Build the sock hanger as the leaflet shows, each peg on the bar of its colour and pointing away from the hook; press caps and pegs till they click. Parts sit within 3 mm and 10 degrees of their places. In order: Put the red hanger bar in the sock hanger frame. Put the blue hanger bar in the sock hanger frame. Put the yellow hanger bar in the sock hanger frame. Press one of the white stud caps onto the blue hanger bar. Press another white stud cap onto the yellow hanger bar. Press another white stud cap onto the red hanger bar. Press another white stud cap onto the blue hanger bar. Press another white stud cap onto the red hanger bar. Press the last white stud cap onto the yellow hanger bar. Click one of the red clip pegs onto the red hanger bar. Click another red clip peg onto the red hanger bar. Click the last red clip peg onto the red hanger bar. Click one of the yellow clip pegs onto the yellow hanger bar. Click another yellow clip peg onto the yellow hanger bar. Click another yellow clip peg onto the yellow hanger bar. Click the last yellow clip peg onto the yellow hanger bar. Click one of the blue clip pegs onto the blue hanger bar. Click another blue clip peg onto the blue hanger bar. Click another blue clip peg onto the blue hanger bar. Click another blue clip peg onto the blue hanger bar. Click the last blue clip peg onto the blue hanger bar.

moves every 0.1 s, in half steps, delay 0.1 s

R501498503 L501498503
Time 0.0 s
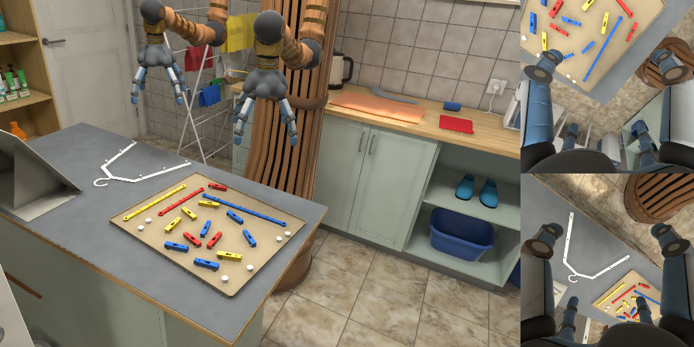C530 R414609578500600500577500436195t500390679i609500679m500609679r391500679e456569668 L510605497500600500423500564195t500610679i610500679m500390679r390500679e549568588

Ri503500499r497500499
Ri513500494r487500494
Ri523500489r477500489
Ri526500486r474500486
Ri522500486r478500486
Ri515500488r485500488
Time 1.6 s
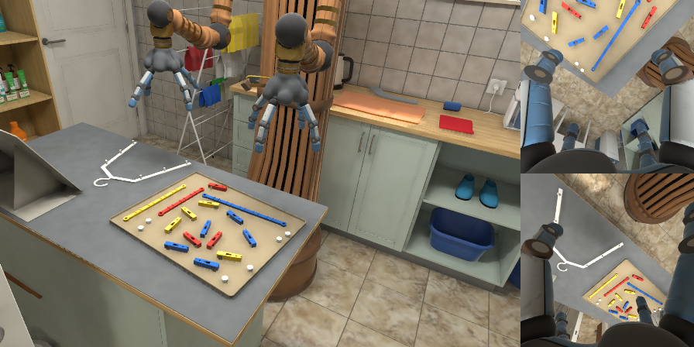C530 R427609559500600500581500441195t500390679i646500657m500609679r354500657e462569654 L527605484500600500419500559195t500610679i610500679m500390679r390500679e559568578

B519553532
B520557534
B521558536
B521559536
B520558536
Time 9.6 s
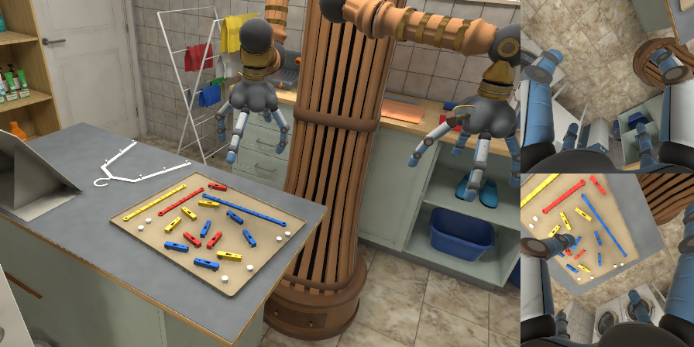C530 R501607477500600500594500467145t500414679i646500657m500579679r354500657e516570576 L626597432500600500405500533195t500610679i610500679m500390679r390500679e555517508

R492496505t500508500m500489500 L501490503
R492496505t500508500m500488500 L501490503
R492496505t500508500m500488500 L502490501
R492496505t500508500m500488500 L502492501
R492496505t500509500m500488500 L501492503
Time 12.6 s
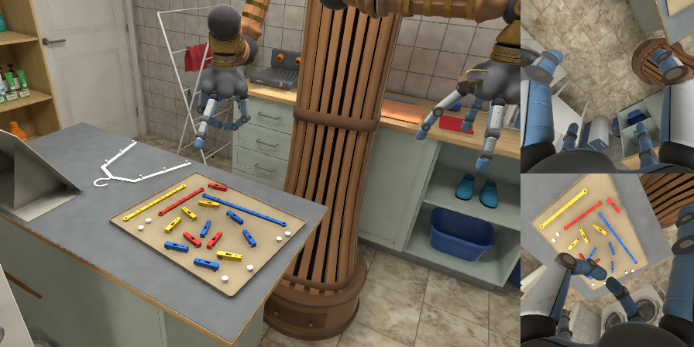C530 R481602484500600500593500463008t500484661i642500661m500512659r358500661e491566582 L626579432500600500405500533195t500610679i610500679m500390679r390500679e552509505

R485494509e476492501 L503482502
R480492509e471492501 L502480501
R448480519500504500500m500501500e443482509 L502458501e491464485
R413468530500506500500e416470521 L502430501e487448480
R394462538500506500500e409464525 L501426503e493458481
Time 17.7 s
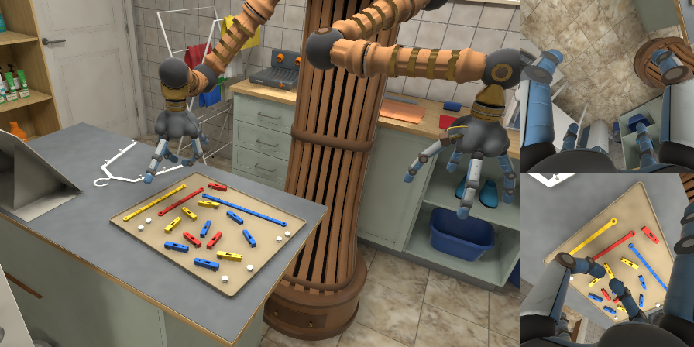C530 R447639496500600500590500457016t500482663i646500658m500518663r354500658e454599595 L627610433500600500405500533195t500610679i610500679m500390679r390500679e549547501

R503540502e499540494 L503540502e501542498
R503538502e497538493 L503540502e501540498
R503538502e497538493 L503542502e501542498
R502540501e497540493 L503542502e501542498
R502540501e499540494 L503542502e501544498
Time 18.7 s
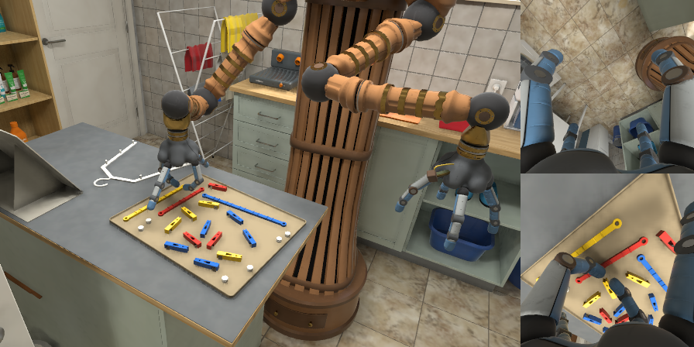C530 R447661496500600500590500457016t500482663i646500658m500518663r354500658e454622595 L627633433500600500405500533195t500610679i610500679m500390679r390500679e549570501

R503520502e494526494 L502520501e499526497
R502510501e497512493 L502512501
R502502501
hold
R503500502
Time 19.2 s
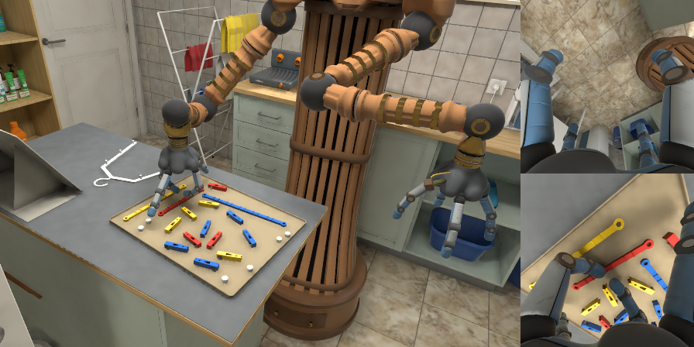C530 R447666496500600500590500457016t500482663i646500658m500518663r354500658e454628595 L627637433500600500405500533195t500610679i610500679m500390679r390500679e549575501

hold
hold
hold
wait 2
R504512500e486490500
R506526499e478484505
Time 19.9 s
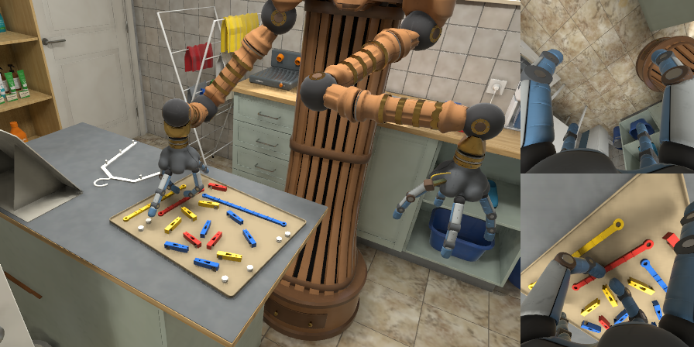C530 R447667496500600500590500457016t500482663i646500658m500518663r354500658e454628595 L627637433500600500405500533195t500610679i610500679m500390679r390500679e549575501

R503528499e480484506
R502524501e485488505
R502518501e486488503
R503510502e486486500
R503504502e484486499
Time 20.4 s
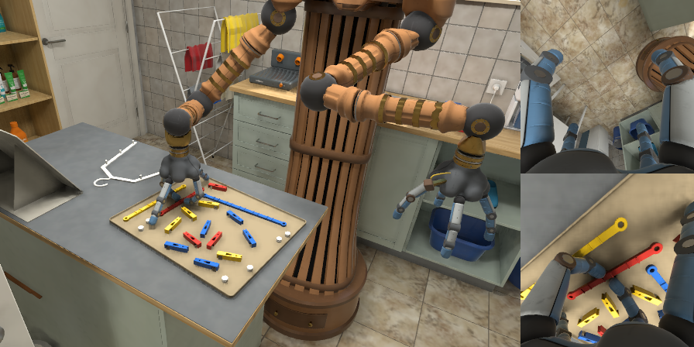C530 R447674495500600500590500457016t500482663i646500658m500518663r354500658e449625597 L627637433500600500405500533195t500610679i610500679m500390679r390500679e549575501

R502502501e482486498
Re488490497
hold
Rt500499501
Rt500502501m500498501
Rt500504501m500496501
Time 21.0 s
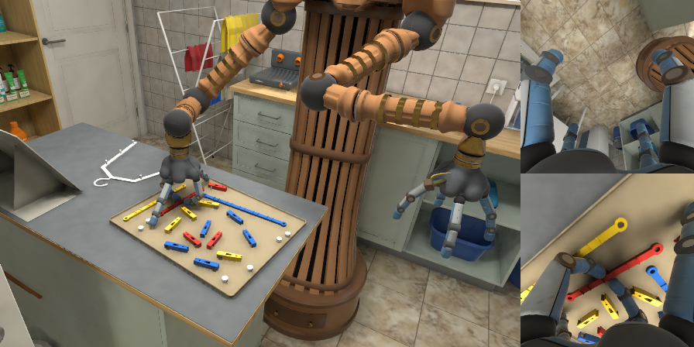C530 R447674495500600500590500457016t500482662i646500658m500518662r354500658e446622598 L627637433500600500405500533195t500610679i610500679m500390679r390500679e549575501

hold
Rt500505500m500495500
Rt500501499i499500500m500498498r501500500
Rt500503497i496500504m500494495r504500504
Rt500506494i492500506m500490491r508500506
Ri492500506m500489492r508500506
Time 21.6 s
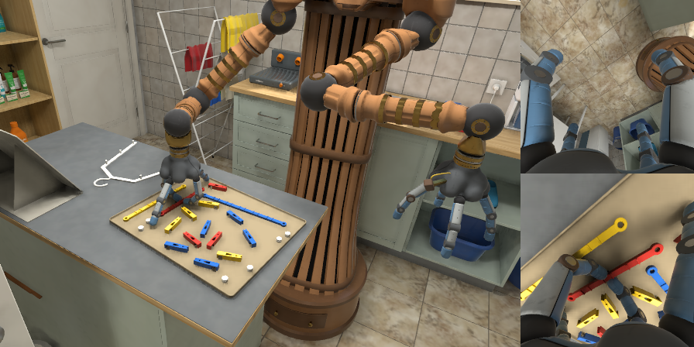C530 R447674495500600500590500457008t500486662i644500659m500514662r356500659e446622598 L627637433500600500405500533195t500610679i610500679m500390679r390500679e549576501

Ri492500506r508500506
Ri492500506m499490494r508500506
Rr508500506
Ri492500506
Rt500506496i492500506r508500505
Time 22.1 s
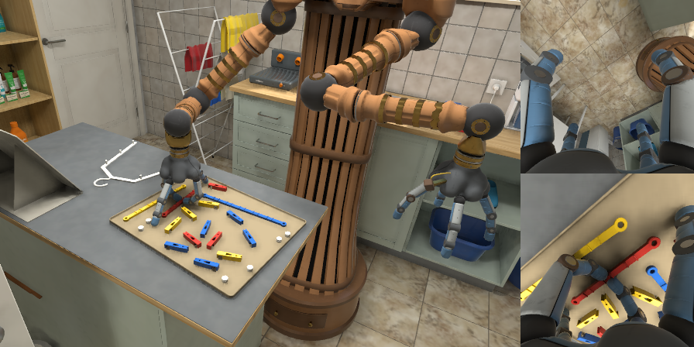C530 R447674495500600500590500457007t500487661i638500664m501513661r362500664e446622598 L627637433500600500405500533195t500610679i610500679m500390679r390500679e549575501

hold
R502496501e492492495
R502486501500502500500i492500506r508500505e480480494
R501468503i492500505r508500505e468466494
R500452504500504500500i492500505r508500505e455454496
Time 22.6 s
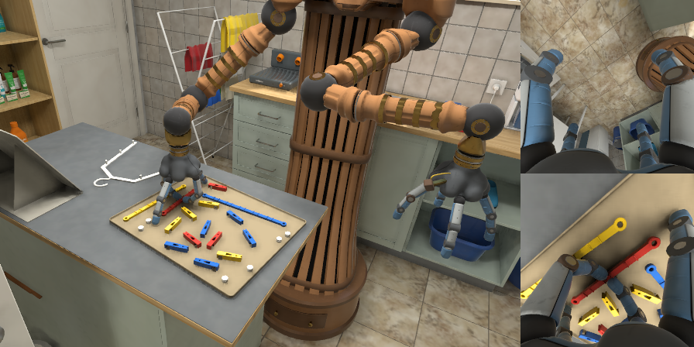C530 R447672495500600500590500456007t500487662i631500669m501513662r370500669e444620598 L627637433500600500405500533195t500610679i610500679m500390679r390500679e549575501

R488444511500510500500i494500504r508500504e447442502 L503500502
R477446518500518500500i493500504r507500504e444434510
R459466531501532498500i496500502m498490493r507500504e451438529
R442488544499544497500e475464543
R426496555498556499500i499500500r506500503e487478555
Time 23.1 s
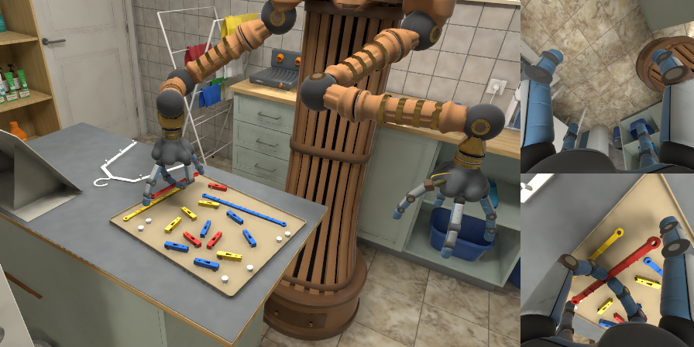C530 R440661501499600500580501440007t500487662i622500675m501513662r380500675e431605602 L627638433500600500405500533195t500610679i610500679m500390679r390500679e549575501

R414496562500564500500t500507496i497500501e489478559
R408496568501568498500e502492558
R404498570501572498500i496500502e515508552
R404498570502574501500e519514545
R404498570502572501500e517514537
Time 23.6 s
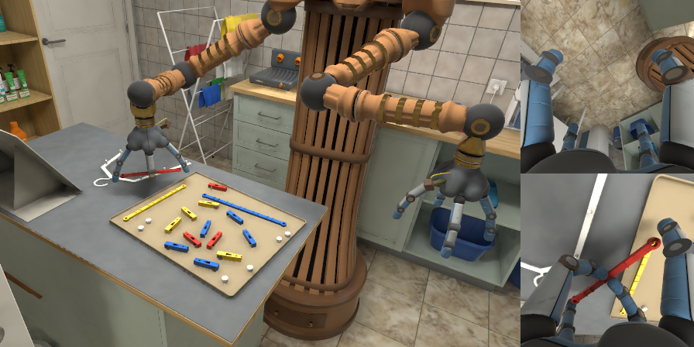C530 R415661518501600500527500404006t500487662i618500676m500513662r385500677e431602619 L627637433500600500405500533195t500610679i610500679m500390679r390500679e549575501

R405498568501570503500e514510530
R412498565501568503500e511508524
R425498557502558501500e508504514
R438500546502548501500e505502508
R454506535501536503500e504504505
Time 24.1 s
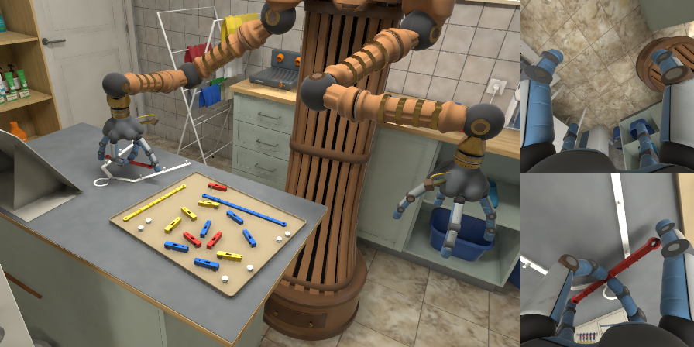C530 R391661535501600500466500406006t500487662i617500677m500513662r385500677e435605628 L627637433500600500405500533195t500610679i610500679m500390679r390500679e549576500

R471514524501524503500
R485522512501512503500
R495524504
R502520501
R503512502500500500500
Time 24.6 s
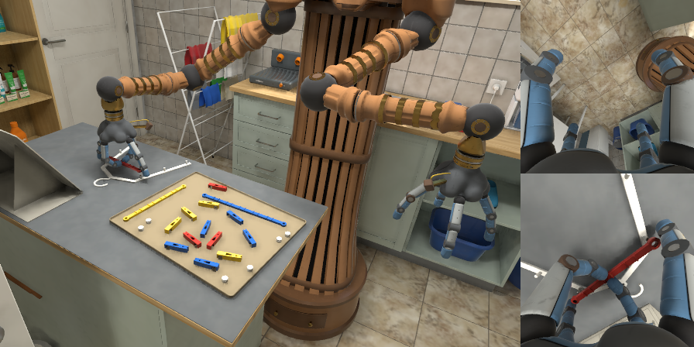C530 R384667540500600500451500413006t500487662i616500677m500513662r385500677e437607629 L627638433500600500405500533195t500610679i610500679m500390679r390500679e549576500

R503504502
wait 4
R502496501
hold
hold
R502498501
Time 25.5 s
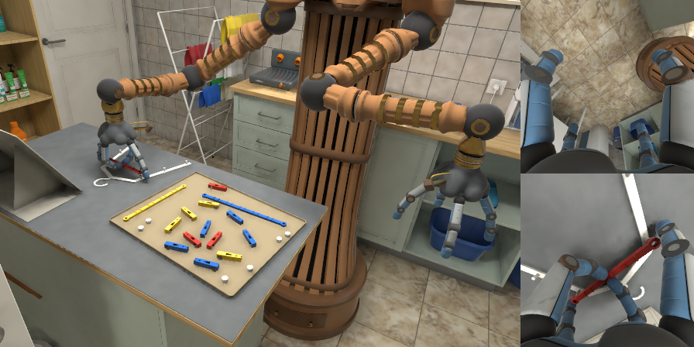C530 R384668540501600500451501413006t500487662i616500677m500513662r385500677e438608629 L627638433500600500405500533195t500610679i610500679m500390679r390500679e549576500

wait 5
R503498502
R503500502499498502500
R503502502
R503504502
R503504502
R502504501
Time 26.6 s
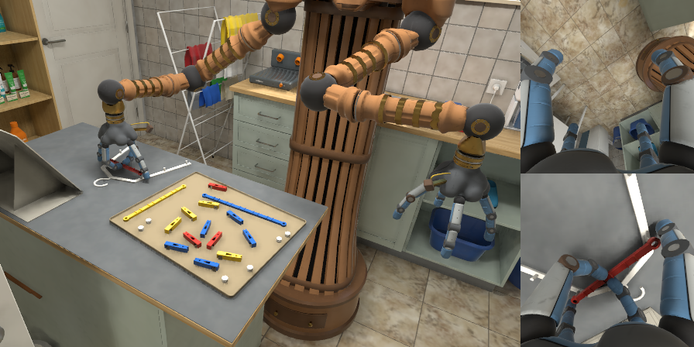C530 R384669540500600500452500412006t500487662i616500677m500513662r385500677e438609629 L627638433500600500405500533195t500610679i610500679m500390679r390500679e549576500

R502504501
hold
R503500502
hold
hold
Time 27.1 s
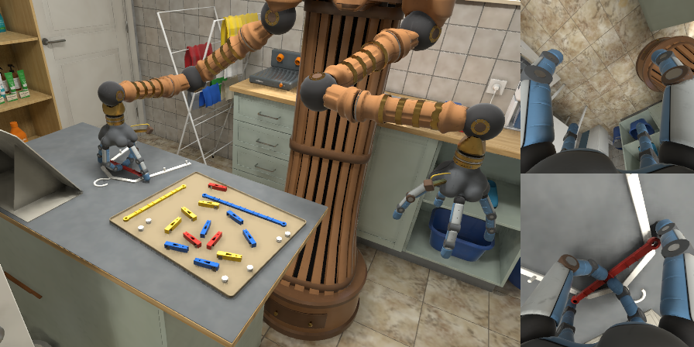C530 R384670540500600500452500412006t500487662i616500677m500513662r385500677e438609629 L627638433500600500405500533195t500610679i610500679m500390679r390500679e549576500

hold
R502500501t500505496i499500500m498492495
R502502501t501504497m498494496
R504506500t501503498m498496497
R504508500t500502498i501500499m498496498r499500500
R502506501i504500498m498497498r496500498
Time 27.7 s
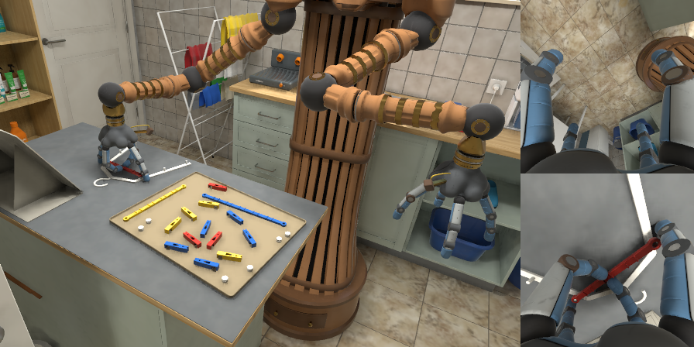C530 R384671540500600500452500412007t500487662i615500677m500514662r385500677e439610629 L627638433500600500405500533195t500610679i610500679m500390679r390500679e549576500

R502506501i506500497r494500497
Rt500501499i508500496m499498498r492500496
Ri508500496m500498499r492500496
Ri507500496r493500496
Ri506500497m501499500r494500497
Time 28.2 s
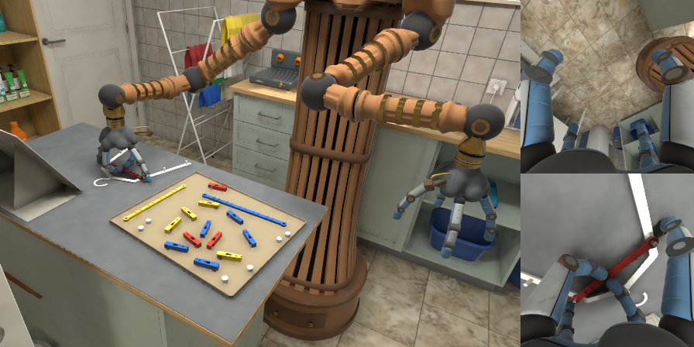C530 R384672540500600500452500412006t500487661i624500673m498513661r376500673e439610629 L627638433500600500405500533195t500610679i610500679m500390679r390500679e549576501

R502498501i505500497r495500497
Ri504500498r496500498
Ri503500498
hold
hold
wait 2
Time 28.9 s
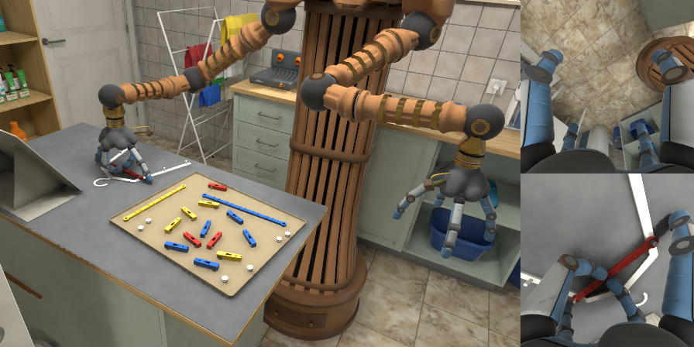C530 R384672540500600500452500412006t500487662i632500668m499513662r368500668e439610629 L627638433500600500405500533195t500610679i610500679m500390679r390500679e549576500

hold
Rm501499500r499500499
hold
Rt500499500m500501500r500500501
hold
Rt500498500m500502500r501500501
Rt500497500m500503500
hold
Rt500498501i506500496m500503501r494500495
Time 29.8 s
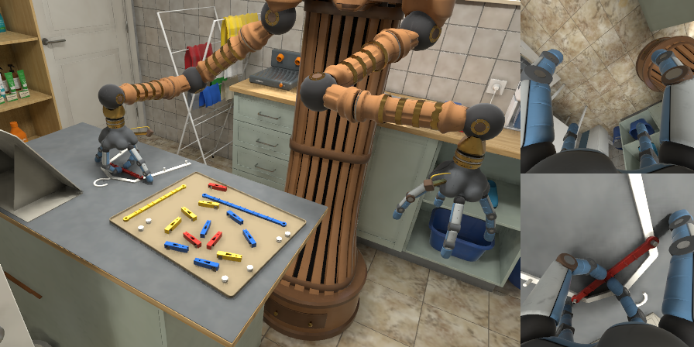C530 R384673540500600500452500412011t500484662i632500668m499515662r368500669e439610629 L627638433500600500405500533195t500610679i610500679m500390679r390500679e549576500

Rt500498501i509500493m501502501r490500492
R503496502i510500492r489500491
Ri508500494r491500493
R504484500i505500496
R507464500i503500498r497500498
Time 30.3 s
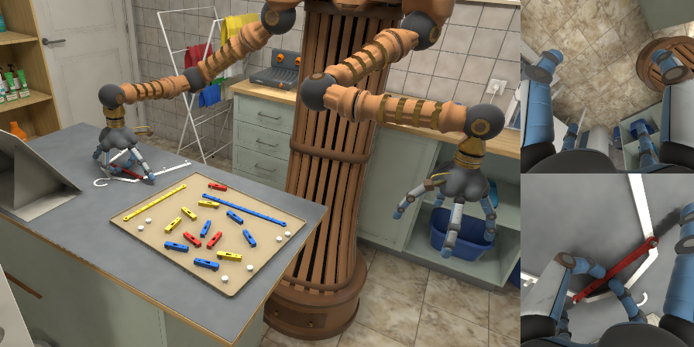C530 R384672540500600500452500412016t500482663i644500659m500517662r356500659e439610629 L627638433500600500405500533195t500610679i610500679m500390679r390500679e549576500

R515450495i501500499
R528446489500502500500
R548460480r499500499
R567482471501504498500e504512486
R588498461501506498500r498500498e505512484
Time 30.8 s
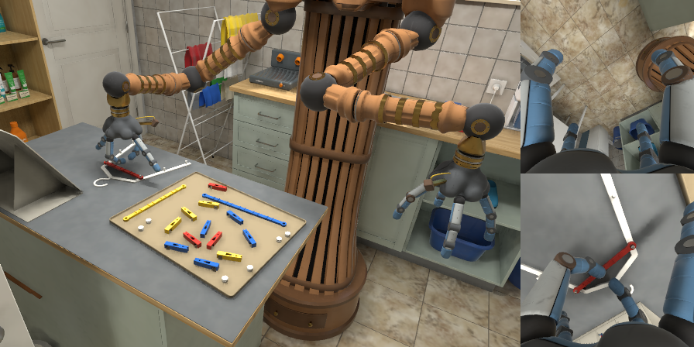C530 R392661536500600500451499413016t500482663i645500658m500517662r356500659e438609629 L627638433500600500405500533195t500610679i610500679m500390679r390500679e549576500

R605498453500506500500e485484493
R617498448500506500500e460450496
R624498448501506498500e450440483
R627498447499506497500r497500497e461460464
R628498446499506497500e472478450
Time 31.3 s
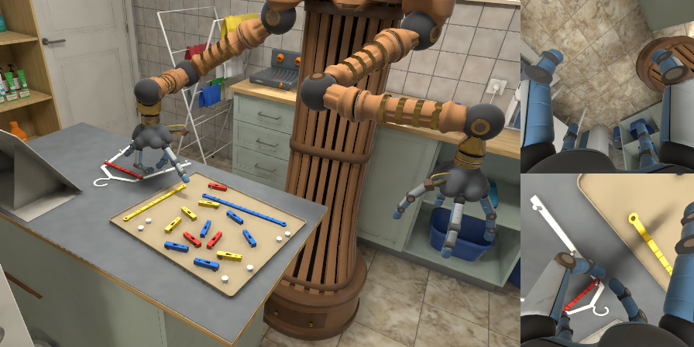C530 R422661522499600501445500416016t500482663i646500658m500517662r356500660e433603627 L627638433500600500405500533195t500610679i610500679m500390679r390500679e549576501

R627498445499506497500e488502436
R627498445499506497500e499516426
R628500443499506497500e491502416
R627498445498506499500e496502408
R623498447498506499500e503506405
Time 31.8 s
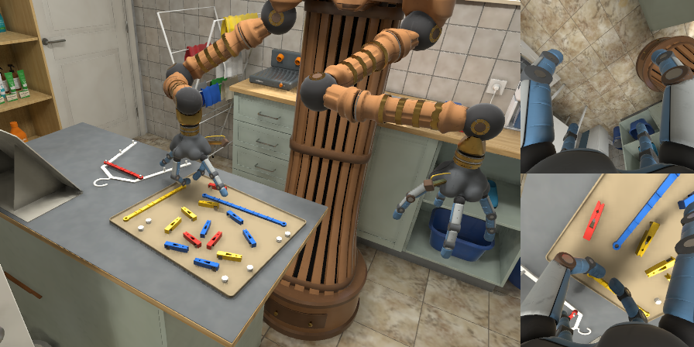C530 R456661507499600501440500420016t500482663i646500658m500517662r356500660e429601609 L627638433500600500405500533195t500610679i610500679m500390679r390500679e549576501

R622498449499506497500e501496400
R609498455499506497500e510500405
R591498460498504499500e522514419
R570502471498504499500e525518440
R550510480
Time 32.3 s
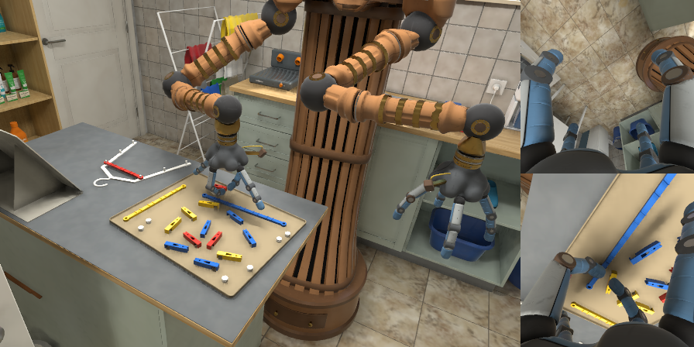C530 R485661494500600501435500424016t500482663i646500658m500517662r356500660e431603583 L627638433500600500405500533195t500610679i610500679m500390679r390500679e549576501

R531516489
R517520496
R507518500
R502512501
R502506501
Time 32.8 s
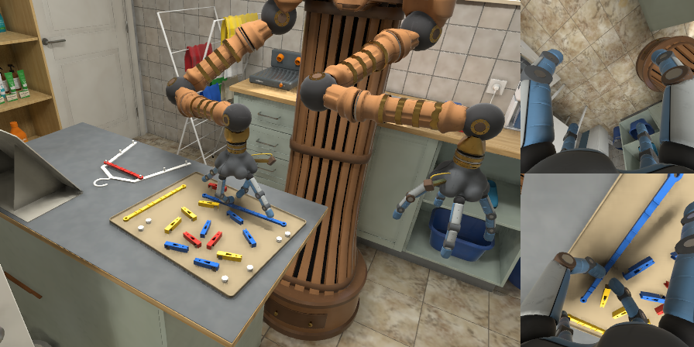C530 R491666491500600500435500424016t500482663i646500658m500517662r356500660e435606578 L627638433500600500405500533195t500610679i610500679m500390679r390500679e549576501

hold
hold
hold
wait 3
R502510501
R499520502
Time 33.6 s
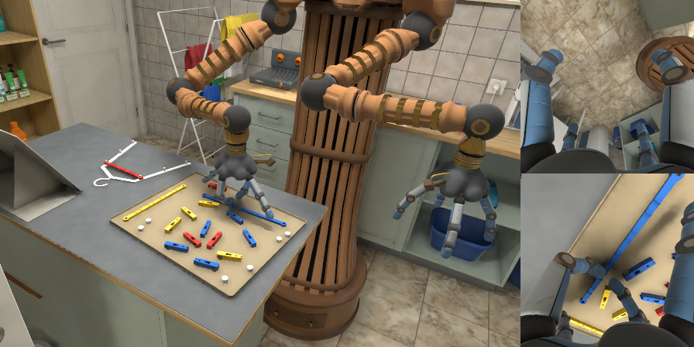C530 R491667491500600500435500424016t500482663i646500658m500517662r356500660e435607579 L627638433500600500405500533195t500610679i610500679m500390679r390500679e549576501

R499524502
R501524503
R503518502
R502510501
R502506501
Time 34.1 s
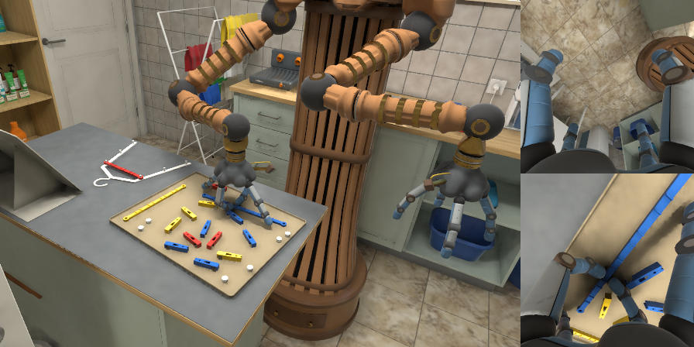C530 R490673491500600500435500424016t500482663i646500658m500517662r356500660e436609580 L627638433500600500405500533195t500610679i610500679m500390679r390500679e549576501

hold
hold
Rt500502500m500498500r498500498
Rt500505500m500496500
hold
Rt500505500m500496500r497500497
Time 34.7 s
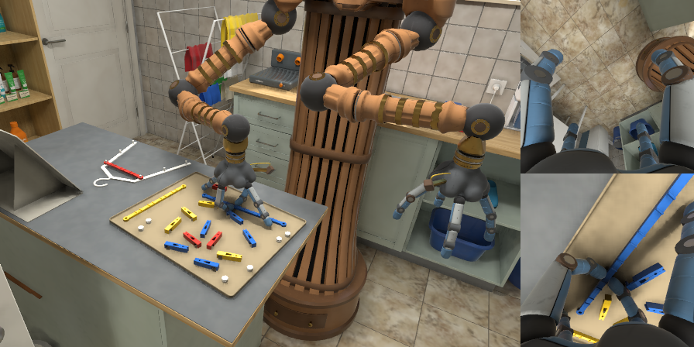C530 R490674491500600500435500424011t500485663i646500658m500515663r357500661e436609580 L627638433500600500405500533195t500610679i610500679m500390679r390500679e549576501

Rt500501499m500498499
Rt500503497i495500504m500494495r499500499
Rt500506494i492500506m500489491r503500503
Ri492500506r507500505
Rt500507495i492500506m501489493r508500506
Ri492500506r508500506
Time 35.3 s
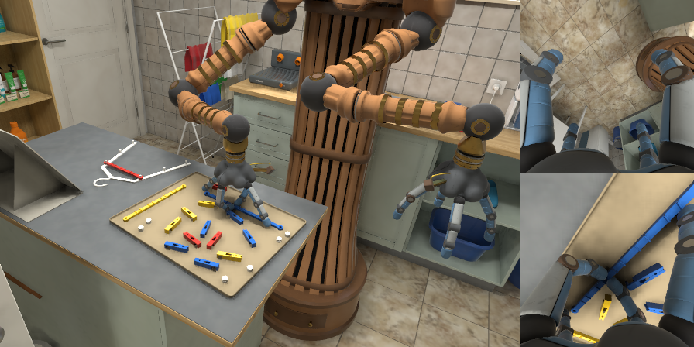C530 R490674491500600500435500424007t500487662i639500663m499514662r361500663e436609580 L627638433500600500405500533195t500610679i610500679m500390679r390500679e549576501

Ri492500505m501490493r508500506
Ri492500505r508500506
Ri492500505
Ri492500505
R502496501
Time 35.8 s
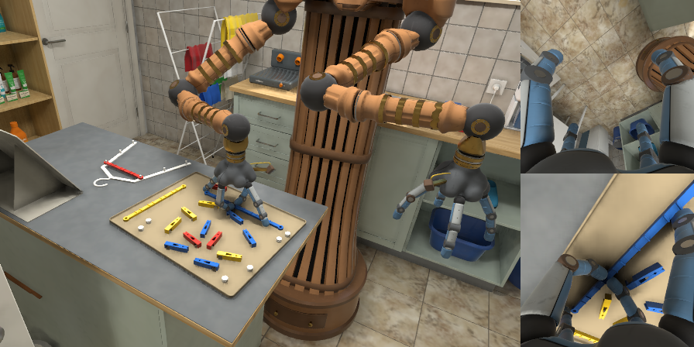C530 R490673491500600500435500424007t500487662i634500666m499513662r364500666e436609580 L627638433500600500405500533195t500610679i610500679m500390679r390500679e549576501

R502488501e495492492
R502470501i492500505e492486490
R500452504i492500504e489484491
R490444515i493500504e485480502
R479448527i493500504e468460513
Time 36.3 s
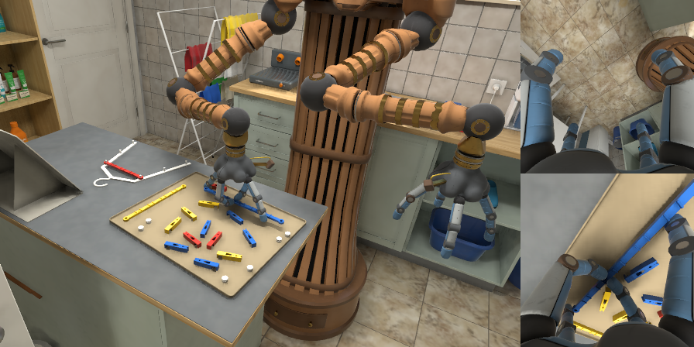C530 R490667491500600500435500424007t500487662i625500672m500513662r370500670e435606579 L627638433500600500405500533195t500610679i610500679m500390679r390500679e549576501

R462468542e455444533
R446490556i494500503e461458563
R431498572e473474592
R422498583e478476611
R412498591e484470620
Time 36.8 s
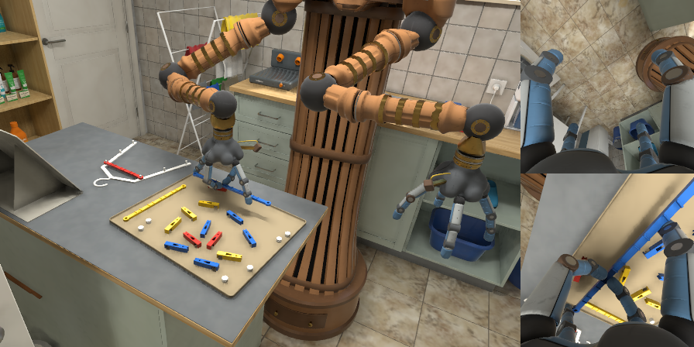C530 R477661504500600499435500424007t500487662i617500676m500513662r370500671e425596595 L627638433500600500405500533195t500610679i610500679m500390679r390500679e549576501

R411498593e492466622
R411496593e499460622
R411498593502498501500
R410498595
R410498595
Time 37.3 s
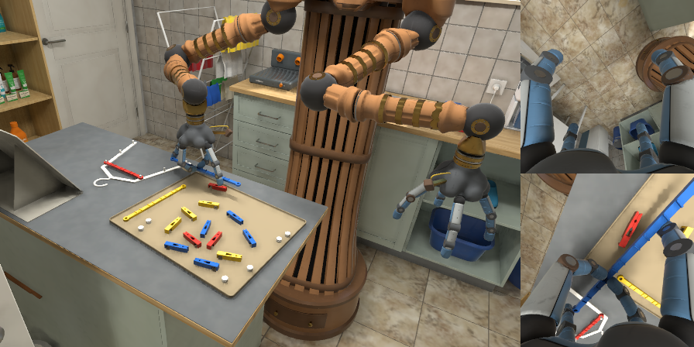C530 R452661530500600499436500423007t500487662i616501677m500513662r370500671e424587631 L627637433500600500405500533195t500610679i610500679m500390679r390500679e549575501

R410498595
R413498590e518444584
R427498575e494406555
R445498558e478380528
R452496550e476378511
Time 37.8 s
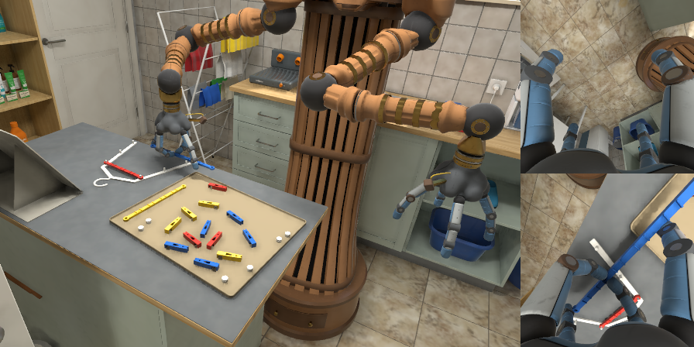C530 R429661554500600500436500423007t500487662i616501677m500513662r370500671e429570657 L627637433500600500405500533195t500610679i610500679m500390679r390500679e549576500

R449496555e485382509
R439496568e491378504
R429496576500498500500e496382500
R431496572e501406498
R443498561e504434500
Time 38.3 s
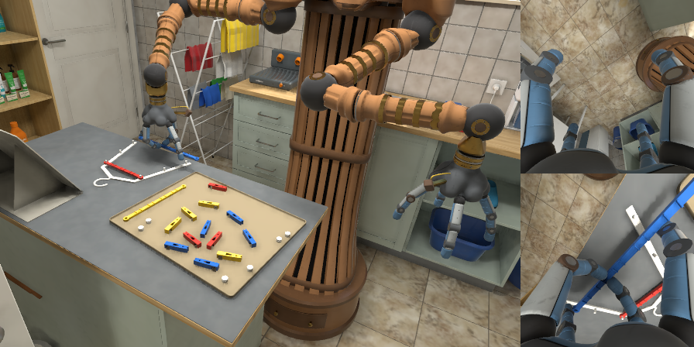C530 R412661571500600500436500423007t500487662i616501677m500513662r370500671e426537660 L627638433500600500405500533195t500610679i610500679m500390679r390500679e549575500

R460504546e502468497
R474508531e499488497
R488516516e496506495
R497518505e494514494
R503514502
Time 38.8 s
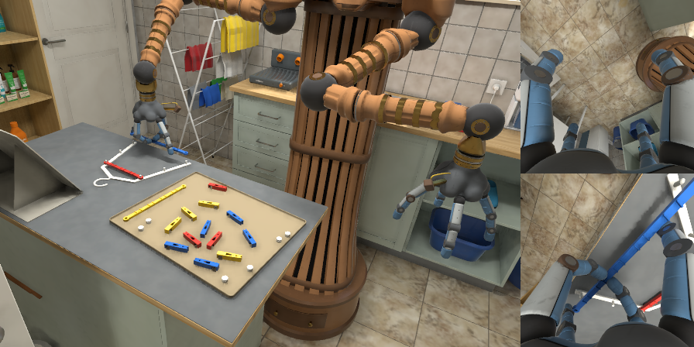C530 R401663582500600500436500423007t500487662i616501677m500513662r370500671e427528660 L627638433500600500405500533195t500610679i610500679m500390679r390500679e549576500

R503508502
hold
hold
hold
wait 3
R503510502
